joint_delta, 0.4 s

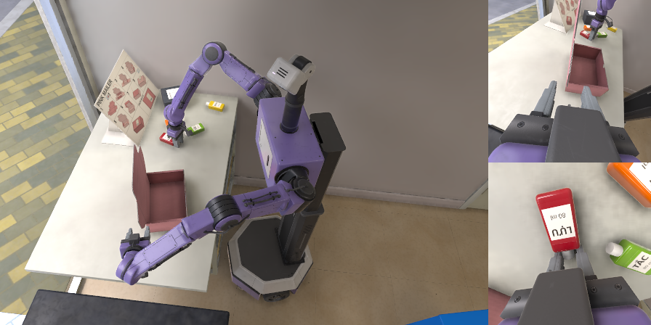R joints 127 38 10 102 -47 -42 72, 474 -350 14, 0 0 -100, -58 -82 0, 27. L joints 113 16 -4 52 -160 106 24, 629 224 205, -2 -86 -50, -100 2 0, 50. Torso joints 831. Base. Camera 409 857 1394, -14 -60 -79, -98 17 5

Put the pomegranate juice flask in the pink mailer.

R513501497506506492500485 L501500500501500500500500 B500500500
